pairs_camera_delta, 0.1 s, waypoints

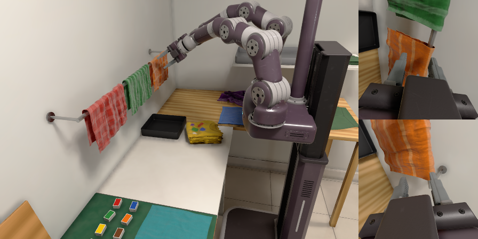R -33 -393 1471, -77 42 48, -57 -78 -24, 47. L -85 -299 1304, -77 42 49, -58 -78 -24, 47. Base. Camera 1565, -5 -88 -48

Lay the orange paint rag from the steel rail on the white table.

R: position x=-8 y=-9 z=+3 rotation rx=+0.6 ry=-1.0 rz=+1.8 | L: position x=-8 y=-8 z=+0 rotation rx=+0.7 ry=-0.8 rz=+1.9 | base forward=+0 left=+0 turn_left=+0.0
